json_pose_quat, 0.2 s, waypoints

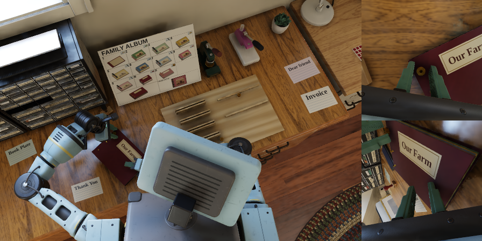R 374 211 51, 25 75 -61, -19 -58 -79, 25. L 527 284 46, 4 -34 -94, -99 -10 0, 29. Base. Camera 98 0 1435, 32 -1 -95, -4 -100 0
{"right": {"position": [0.374, 0.211, 0.051], "rotation": [0.433, -0.887, 0.142, -0.072], "gripper": 0.025}, "left": {"position": [0.527, 0.284, 0.046], "rotation": [0.115, 0.732, -0.659, 0.129], "gripper": 0.029}, "base": [0.000, 0.000, 0.000]}

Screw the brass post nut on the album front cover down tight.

{"right": {"position": [0.375, 0.210, 0.047], "rotation": [0.429, -0.889, 0.142, -0.071], "gripper": 0.026}, "left": {"position": [0.527, 0.285, 0.046], "rotation": [0.065, 0.739, -0.666, 0.075]}}
